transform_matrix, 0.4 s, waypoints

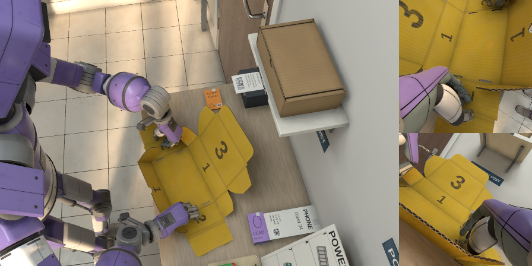R 403 -147 22, 47 19 -86, 80 32 51, 7, tips 15 37 124, 21 59 125, 4 59 126, -13 60 121. L 356 120 22, -41 24 -88, -76 45 47, 14, tips 15 -31 124, 21 -60 125, 4 -61 125, -12 -63 121. Base. Camera 392 -522 1214, 7 47 -88, 98 -18 -2
right matrix: -0.377 0.798 0.470 0.403 0.926 0.324 0.192 -0.147 0.001 0.508 -0.861 0.022; gripper: 0.007; thumb: 0.015 0.037 0.124; index: 0.021 0.059 0.125; middle: 0.004 0.059 0.126; ring: -0.013 0.060 0.121
left matrix: -0.512 -0.755 -0.409 0.356 -0.859 0.453 0.238 0.120 0.006 0.473 -0.881 0.022; gripper: 0.014; thumb: 0.015 -0.031 0.124; index: 0.021 -0.060 0.125; middle: 0.004 -0.061 0.125; ring: -0.012 -0.063 0.121
base: 0.000 0.000 0.000

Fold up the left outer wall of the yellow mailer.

right matrix: -0.385 0.799 0.462 0.403 0.923 0.332 0.194 -0.147 0.002 0.501 -0.865 0.017; gripper: 0.024; thumb: 0.016 0.020 0.126; index: 0.021 0.059 0.126
left matrix: -0.499 -0.760 -0.417 0.340 -0.867 0.436 0.242 0.122 -0.002 0.482 -0.876 0.048; gripper: 0.045; thumb: 0.015 -0.021 0.124; index: 0.021 -0.087 0.126; middle: 0.003 -0.086 0.127; ring: -0.012 -0.073 0.121
